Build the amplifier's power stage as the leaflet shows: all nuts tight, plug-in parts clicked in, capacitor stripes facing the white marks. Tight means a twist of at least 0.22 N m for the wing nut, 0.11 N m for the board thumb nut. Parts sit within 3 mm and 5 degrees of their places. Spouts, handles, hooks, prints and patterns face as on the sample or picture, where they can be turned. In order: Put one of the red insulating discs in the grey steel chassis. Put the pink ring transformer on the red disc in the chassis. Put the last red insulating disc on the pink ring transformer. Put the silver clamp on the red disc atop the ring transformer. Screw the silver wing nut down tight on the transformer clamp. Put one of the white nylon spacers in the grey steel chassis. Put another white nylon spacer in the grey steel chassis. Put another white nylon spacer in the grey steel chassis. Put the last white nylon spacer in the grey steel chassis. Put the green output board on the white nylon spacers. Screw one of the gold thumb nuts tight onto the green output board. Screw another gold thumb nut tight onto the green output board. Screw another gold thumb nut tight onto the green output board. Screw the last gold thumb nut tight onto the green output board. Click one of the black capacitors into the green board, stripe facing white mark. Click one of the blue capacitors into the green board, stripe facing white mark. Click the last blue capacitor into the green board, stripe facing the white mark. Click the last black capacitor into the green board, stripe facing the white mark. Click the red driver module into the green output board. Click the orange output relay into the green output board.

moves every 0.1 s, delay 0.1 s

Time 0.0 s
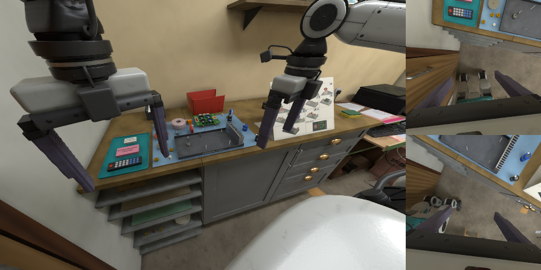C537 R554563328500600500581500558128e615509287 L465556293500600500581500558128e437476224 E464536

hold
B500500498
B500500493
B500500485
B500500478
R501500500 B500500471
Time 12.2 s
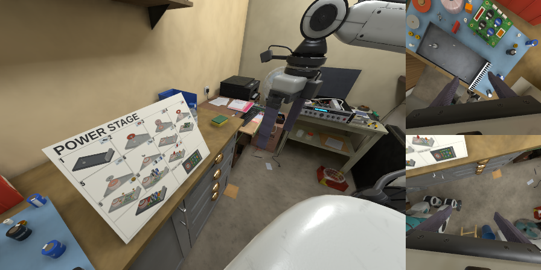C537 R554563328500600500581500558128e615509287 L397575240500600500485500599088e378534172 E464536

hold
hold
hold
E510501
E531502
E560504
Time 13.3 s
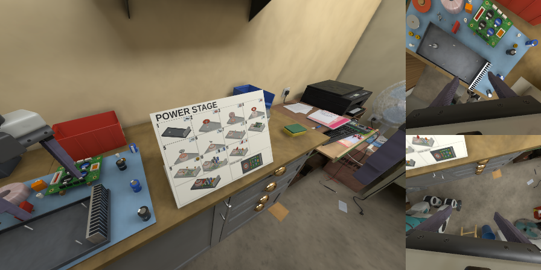C539 R602562281500600500600500504128e630508212 L423574295500600500542500591088e369533250 E498538

E659510
E650509
E633509
E610507
E581505
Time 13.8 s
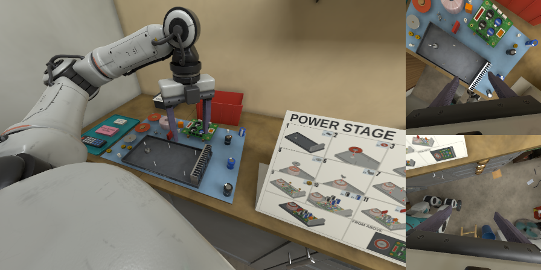C542 R609560189500600500571500429128e578507122 L498573330500600500595500531088e428532339 E545541

E548503
hold
hold
hold
hold
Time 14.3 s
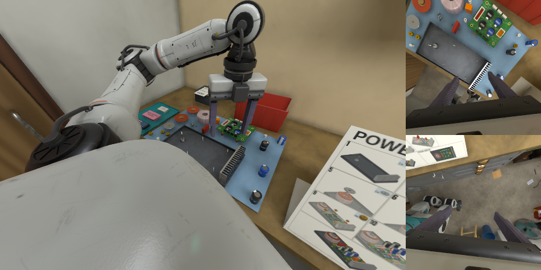C543 R598560166500600500553500415128e553506107 L521573328500600500600500509088e454531352 E557542

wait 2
L497502508500498500500
L494505517500496500500
L488509530500492500500
L484512541500489500500
L482513547500488500500
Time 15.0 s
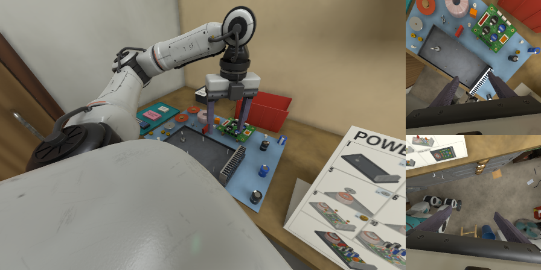C543 R598560166500600500553500415128e553507107 L518575336500600500599500516088e449533351 E558542

L482514548501487500500
L482514549501487500500
L482513549501487501500
L482513549501487501500
L482514549501487500500
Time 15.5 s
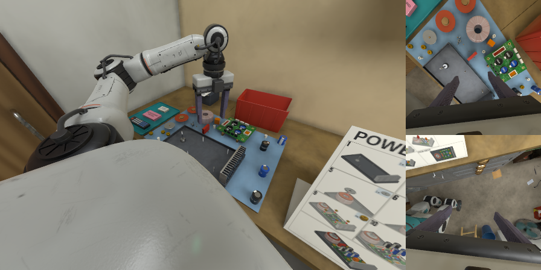C543 R598560166500600500553500415128e553507107 L508582362500600499592501539088e438537349 E558542

L482514549501487500500
L482514549501487500500
L482514549501487500500
L483514549501487500500e509499502
L483514549501488500500e514499504
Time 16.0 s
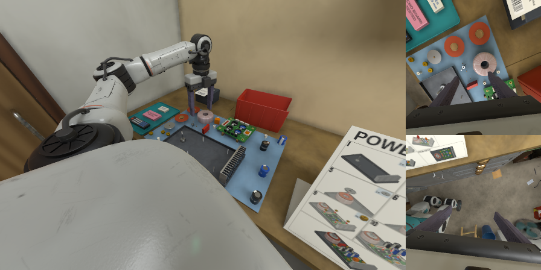C543 R598560166500600500553500415128e553507107 L498590389500600499579501561088e438538348 E558542

L484514549502488500500e520500506
L484516548502488500500e525500507
L486516544501489500500
L491516530501492500500
L497515515502496500500
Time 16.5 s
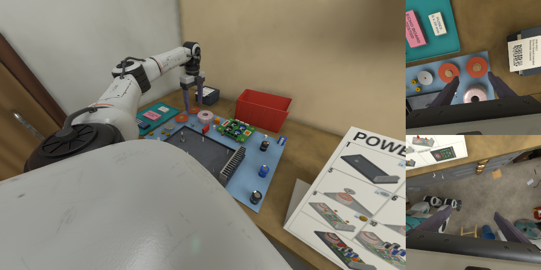C543 R598560166500600500553500415128e553507107 L489599415500600499563501577088e450539352 E558542

L500509505
hold
hold
hold
hold
